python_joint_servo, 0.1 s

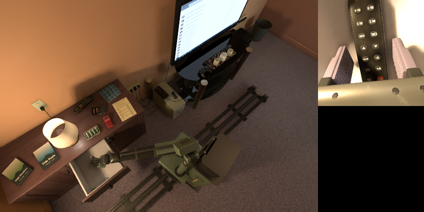R joints -50 126 119 -9 -61 -163, 540 546 535, 41 29 -86, 57 -82 0, 63. Torso joints 223. Base. Camera -23 435 2093, 30 -37 -88, -77 -63 1
arm.servo_j([-0.872, 0.126, 0.119, -0.151, -1.062, -2.837])
arm.gripper.move(0.063)
torso.move(0.223)
base.move(0.000, 0.000, 0.000)

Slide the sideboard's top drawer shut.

torso.move(0.241)
